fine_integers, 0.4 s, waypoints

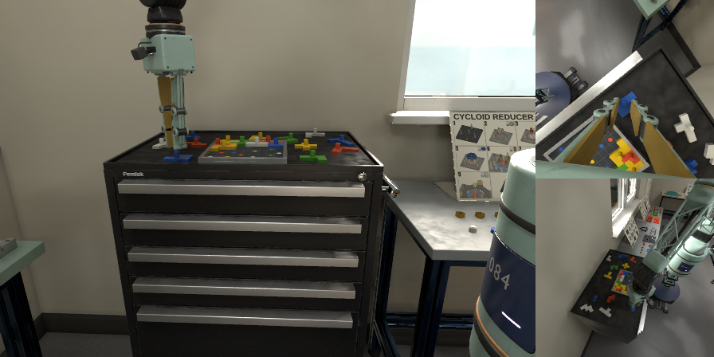R 731 -420 60, 0 -1 -100, 69 -72 0, 30. Base. Camera 454 425 232, 5 -95 -31, -100 -5 0
73053,-41985,5992,29114,11705,-67,2966,0,0,0

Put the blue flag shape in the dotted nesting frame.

73067,-42005,3665,29127,11682,13,2965,8,-4,1
